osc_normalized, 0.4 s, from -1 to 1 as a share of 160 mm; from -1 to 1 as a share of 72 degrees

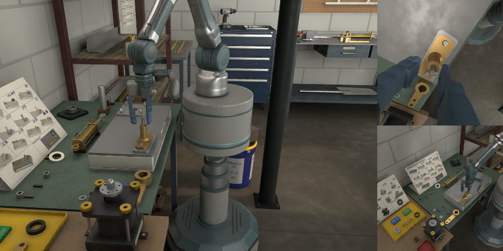R 245 430 987, 0 -1 -100, -96 -28 0, 36. Base. Camera -32 1458 1441, 11 -91 -41, -99 -12 0

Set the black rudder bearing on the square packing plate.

[0.330, -0.270, 0.250, 0.003, -0.002, -0.106, 0.38, 0.000, 0.000, 0.000]
